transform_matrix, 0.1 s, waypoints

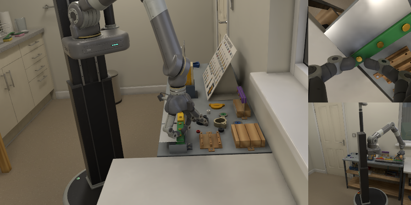R 609 163 840, 1 -2 -100, -30 95 -2, 15, tips 0 -20 158, 30 122 160, 0 18 160, -30 122 160. Base. Camera 1583 -362 1457, -84 37 -39, 44 89 -10
matrix: -0.954 -0.300 0.006 0.609 -0.300 0.954 -0.018 0.163 0.000 -0.019 -1.000 0.840; gripper: 0.015; thumb: 0.000 -0.020 0.158; index: 0.030 0.122 0.160; middle: 0.000 0.018 0.160; ring: -0.030 0.122 0.160
base: 0.000 0.000 0.000

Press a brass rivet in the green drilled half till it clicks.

matrix: -0.954 -0.301 0.006 0.609 -0.301 0.954 -0.018 0.163 0.000 -0.019 -1.000 0.875; index: 0.030 0.125 0.157; ring: -0.030 0.124 0.158
